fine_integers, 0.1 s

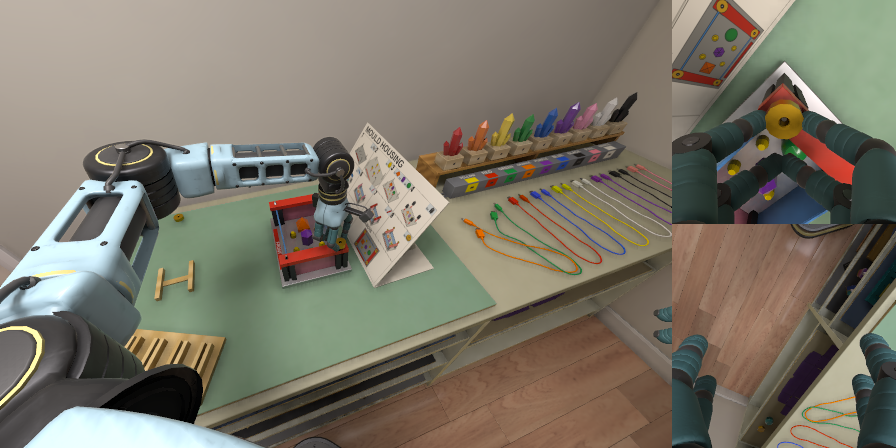R 432 -339 274, 0 0 -100, 24 97 0, 112, tips 19 -66 131, 19 66 131, -19 66 131, -19 -66 131. L 509 237 115, 0 0 -100, -100 2 0, 21, tips 18 18 130, 19 -19 131, -19 -6 127, -19 4 126. Base. Head 27 45. Camera 127 37 602, 63 32 -71, 45 -89 0
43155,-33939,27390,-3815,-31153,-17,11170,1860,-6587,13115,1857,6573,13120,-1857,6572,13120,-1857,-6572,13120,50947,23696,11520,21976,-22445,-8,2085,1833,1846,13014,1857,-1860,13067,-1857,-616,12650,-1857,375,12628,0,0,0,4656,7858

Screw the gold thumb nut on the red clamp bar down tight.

43130,-33983,27381,-3815,-31145,-23,11170,1860,-6583,13116,1857,6567,13123,-1857,6567,13123,-1857,-6567,13123,51544,23602,11660,18413,-25441,-18,591,1807,-647,11852,1657,1940,10767,-1857,1817,10977,-1857,-1922,11094,14,-10,-1,4662,7858
